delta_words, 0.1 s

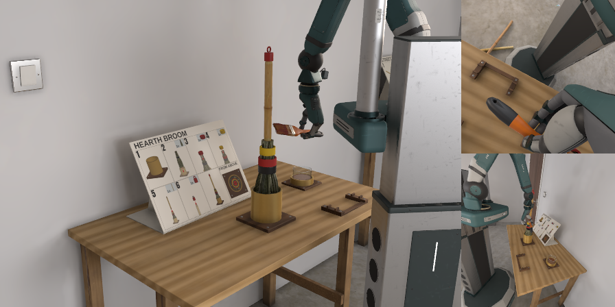R 239 436 1628, -30 80 53, 39 60 -70, 11, tips 16 32 125, 21 58 126, 5 58 125. Base. Camera 719, 0 30 95, 100 0 0

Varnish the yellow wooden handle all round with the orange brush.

R up 24 away 16 tipnear 1 cw 7 close 11t501517495i500490497m500493496 B500500500
